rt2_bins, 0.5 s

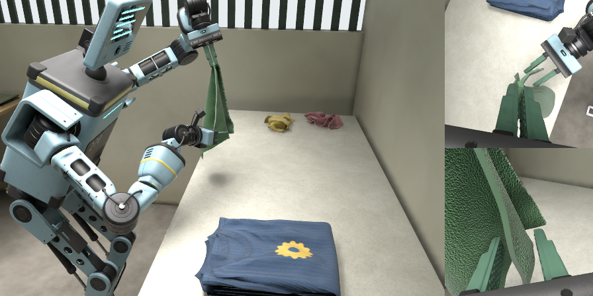R 544 49 1019, 58 78 -22, 81 -59 5, 36. L 513 91 1263, 35 -38 -86, -94 -14 -32, 5. Base. Camera 710 -1223 1540, -11 90 -41, 99 13 0

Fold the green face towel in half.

0 128 128 128 128 128 128 254 128 128 128 128 128 128 255 128 128 128
